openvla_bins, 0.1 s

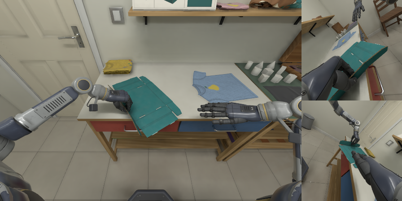R 290 104 494, -24 60 76, -89 -44 6, 29, tips 56 104 74, 26 142 99, 4 153 102, -18 145 97, -40 121 88. L -123 46 618, 19 64 74, -93 35 -6, 0, tips 16 -36 124, 20 -51 125, 4 -49 125, -12 -46 121, -28 -49 110. Base. Head 0 46. Camera 1315, 0 -70 -72

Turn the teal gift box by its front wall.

128 128 128 128 128 128 77 128 128 128 128 128 128 128 128 128 128 128 128 128 128 128 126 127 128 128 132 134 0 128 128 128 128 128 128 128 128 128 128 128 128 128 128 128 128 128 128 128 128
